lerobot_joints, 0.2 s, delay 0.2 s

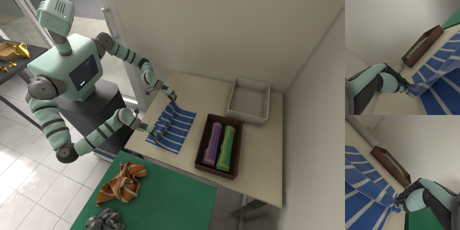R joints 56 45 -54 110 35 -89 100, 586 -127 75, 32 1 -95, 95 -1 32, 0, tips 13 32 105, 18 43 106, 3 41 105. L joints 41 35 -34 113 27 -89 80, 584 143 86, 37 0 -93, -93 0 -37, 0, tips 10 -35 105, 19 -43 106, 4 -43 105. Torso joints 177. Base. Camera 889 -484 838, -28 54 -79, 92 38 -7
{"right_j1.pos": 56.0, "right_j2.pos": 45.4, "right_j3.pos": -53.9, "right_j4.pos": 110.5, "right_j5.pos": 35.2, "right_j6.pos": -89.1, "right_j7.pos": 99.7, "right_grip.pos": 0, "right_thumb_x.pos": 13.4, "right_thumb_y.pos": 32.1, "right_thumb_z.pos": 104.9, "right_index_x.pos": 18.1, "right_index_y.pos": 42.8, "right_index_z.pos": 105.7, "right_middle_x.pos": 3.2, "right_middle_y.pos": 40.6, "right_middle_z.pos": 105.2, "left_j1.pos": 41.2, "left_j2.pos": 34.9, "left_j3.pos": -34.0, "left_j4.pos": 112.8, "left_j5.pos": 26.9, "left_j6.pos": -89.0, "left_j7.pos": 79.9, "left_grip.pos": 0, "left_thumb_x.pos": 10.1, "left_thumb_y.pos": -35.0, "left_thumb_z.pos": 105.5, "left_index_x.pos": 18.6, "left_index_y.pos": -42.6, "left_index_z.pos": 105.7, "left_middle_x.pos": 3.5, "left_middle_y.pos": -42.6, "left_middle_z.pos": 105.5, "t1.pos": 176.7, "forward.pos": 0.0, "left.pos": 0.0, "turn_left.pos": 0.0}

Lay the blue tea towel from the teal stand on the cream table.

{"right_j1.pos": 53.7, "right_j2.pos": 45.3, "right_j3.pos": -56.1, "right_j4.pos": 111.5, "right_j5.pos": 36.6, "right_j6.pos": -90.4, "right_j7.pos": 101.2, "right_grip.pos": 0, "right_thumb_x.pos": 18.9, "right_thumb_y.pos": 71.6, "right_thumb_z.pos": 79.5, "right_index_x.pos": 14.4, "right_index_y.pos": 15.2, "right_index_z.pos": 89.2, "right_middle_x.pos": 4.7, "right_middle_y.pos": 27.8, "right_middle_z.pos": 96.7, "left_j1.pos": 37.6, "left_j2.pos": 35.0, "left_j3.pos": -36.2, "left_j4.pos": 113.1, "left_j5.pos": 26.4, "left_j6.pos": -88.6, "left_j7.pos": 81.4, "left_grip.pos": 0, "left_thumb_x.pos": 16.1, "left_thumb_y.pos": -62.4, "left_thumb_z.pos": 94.4, "left_index_x.pos": 15.8, "left_index_y.pos": -26.4, "left_index_z.pos": 98.8, "left_middle_x.pos": 3.6, "left_middle_y.pos": -36.0, "left_middle_z.pos": 102.1, "t1.pos": 176.8, "forward.pos": 0.0, "left.pos": -0.1, "turn_left.pos": 0.0}
